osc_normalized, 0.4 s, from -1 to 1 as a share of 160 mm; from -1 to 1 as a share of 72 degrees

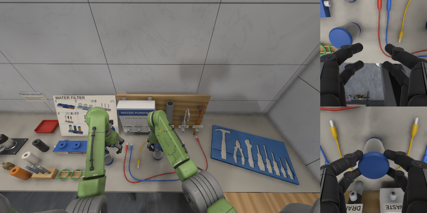R 484 16 127, 0 0 -100, 0 100 0, 35, tips 19 -25 146, 18 25 146, -18 30 146, -18 -30 146. L 440 249 192, 0 0 -100, 0 -100 0, 38, tips 18 27 147, 18 -27 146, -18 -27 146, -18 26 146. Base. Camera 115 2 830, 71 0 -71, 1 -100 0

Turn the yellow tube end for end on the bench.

[0.000, -0.003, 0.008, 0.000, 0.000, 0.000, 0.36, 0.003, -0.053, 0.010, 0.000, 0.072, 0.014, 0.000, 0.081, 0.013, 0.000, -0.080, 0.014, 0.037, -0.310, -0.006, 0.000, 0.000, 0.000, 0.41, 0.000, 0.000, 0.000, 0.000, 0.000, 0.000, 0.000, 0.000, 0.000, 0.000, 0.000, 0.000, 0.000, 0.000, 0.000]
